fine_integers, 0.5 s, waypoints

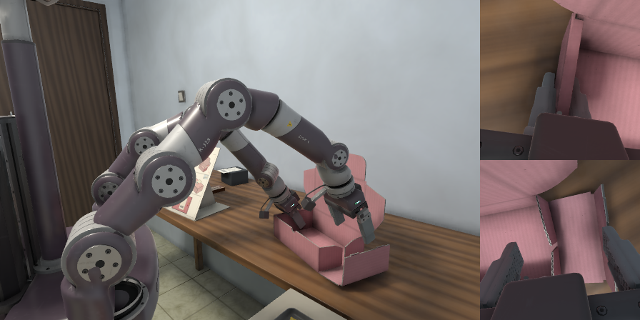R 627 -150 122, 42 8 -90, 5 -100 -6, 89. L 630 108 29, 55 3 -83, 5 -100 0, 13. Base. Camera 135 -680 446, 33 92 -20, 94 -35 -3
62747,-15001,12189,-29983,-481,-6627,8927,63001,10793,2887,-29954,-713,-9007,1306,0,0,0

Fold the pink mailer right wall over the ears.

63410,-20168,8742,-26646,604,-5680,9400,63123,10814,2631,-29909,-712,-9027,32,7,15,-1
